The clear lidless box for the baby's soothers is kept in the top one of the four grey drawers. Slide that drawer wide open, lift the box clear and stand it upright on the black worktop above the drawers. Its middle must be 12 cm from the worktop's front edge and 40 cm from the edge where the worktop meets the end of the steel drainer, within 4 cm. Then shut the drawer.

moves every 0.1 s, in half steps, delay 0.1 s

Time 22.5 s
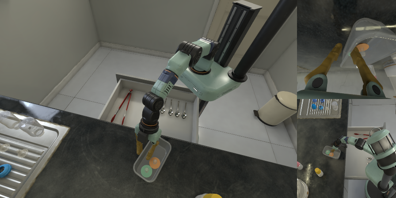C550 R500640293490591459585486450026e535566354

R502472504
R499454510501502498500
R497440521503504497500
R491446550505510494500
R483462581506520487500
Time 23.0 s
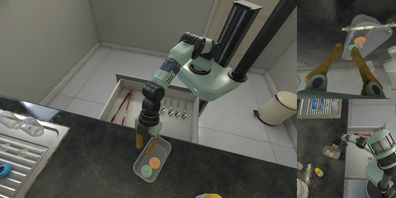C550 R500630297491591460584486448026e536559356

R481480608507532480500
R481494626507540474500
R485502634505548470500
R488504637503552469495
R491508637502556470500
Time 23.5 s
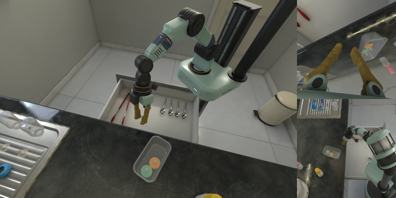C550 R495626327498594465557472423026e534547370

R495510635499558470489
R496512634496562470500
R496514634495566472494
R496516634492568475500
R496520634491572477500
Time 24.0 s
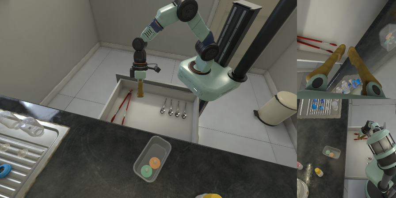C550 R494628362501591460500460409008e532542388

R497524632490574478500
R499526631487574481492
R497528629485576484500
R496532631484576488500
R494540630484572491500
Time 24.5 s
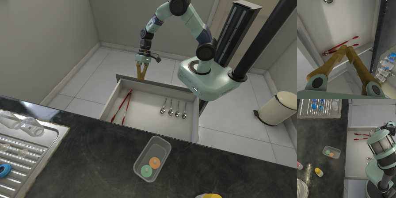C550 R493635396485585450438453438000e532545409

R493546628483570496500
R488554624484568500500
R485564619485564503500
R480580604484558507500
R471594583484552510500
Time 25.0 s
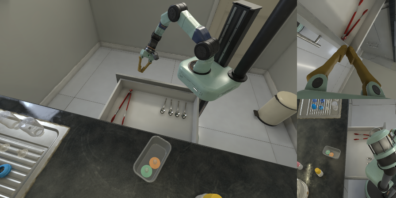C550 R490648428457576452415447493000e535560431

R464602548487540510500
R462602517489526509500
R468580494495514506500
R479552487499506504500
R489526491
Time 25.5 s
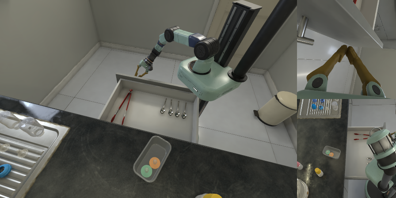C550 R482671435440567456421442520000e535589438

R497510497
hold
R499500502502500501500
hold
R500500500
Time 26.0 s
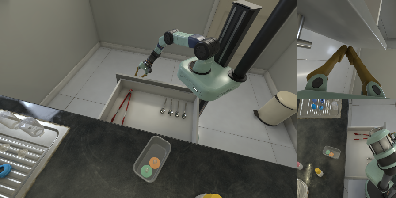C550 R481673434439567457421441519000e534592437

R500500497
R498500490
R494500476
R489500461
R484500442497500500500
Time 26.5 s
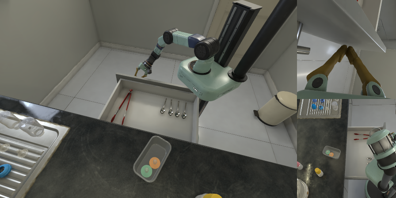C550 R480674431439567457422441519000e533591436

R477498420492500501500
R471498393489500501500
R468498380489500501500
R469498376490500499500
R471498377489500501500
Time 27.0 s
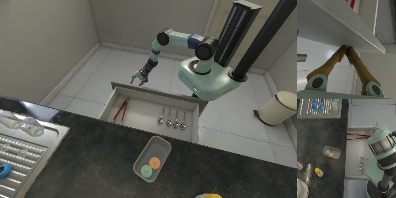C550 R473673407439563453422442524000e524588427

R471498380489500501500
R471498380489500501500
R471498377489500501500
R471498377489500501500
R469498379489500501500
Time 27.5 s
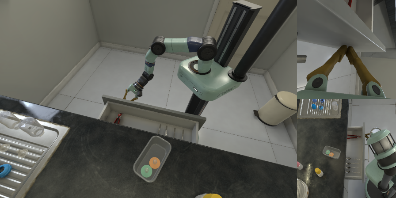C550 R466673376438559449423444530000e515589406

R471498380489500501500
R471498386489500501500
R475496394489500501500
R479496405489500501500
R481496418492500501500
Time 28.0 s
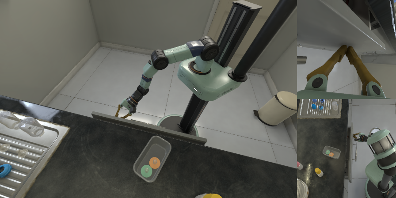C550 R459673347437554445423447536000e515594385

R483496430494500500500
R486496443
R489498454
R490498465
R494498474
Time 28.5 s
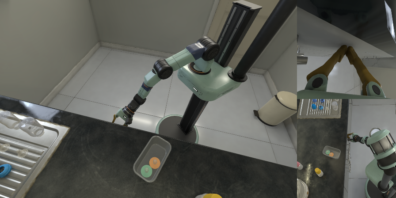C550 R455673331436552443423448538000e519600376

R494500482
R497500492
hold
hold
R500500500
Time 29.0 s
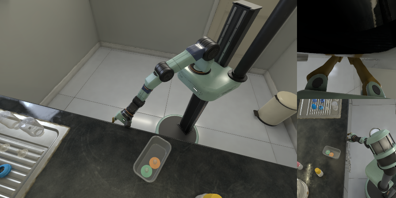C550 R454673328436552443423448538000e520602374

R500500503
R502500513
R503502527500500500523
R509502548
R512502566500500500540
R516502574500500500540
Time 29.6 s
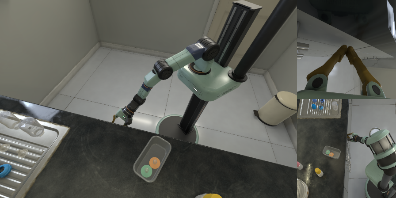C550 R455673333436552443423448538000e519599376

R517502572500500500540
R513502556500500500540
R508502536500500500540
R503500518500500500540
R500500506500500500520
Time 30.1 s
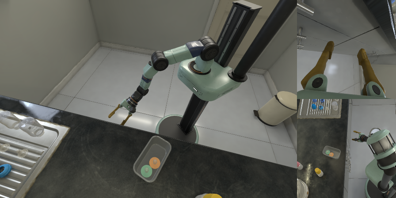C550 R459674349436552443423448538080e515596386

hold
hold
hold
hold
hold
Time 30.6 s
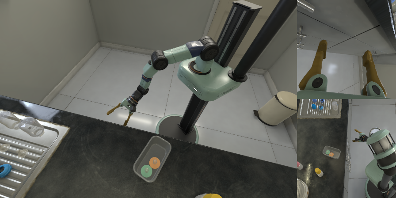C550 R459674350436552443423448538100e515596386

hold
hold
hold
hold
hold
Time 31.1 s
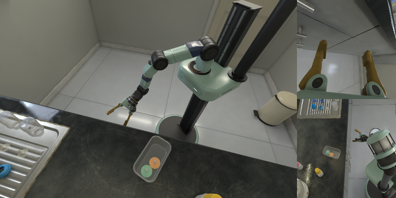C550 R459674350436552443423448538100e515596386

done
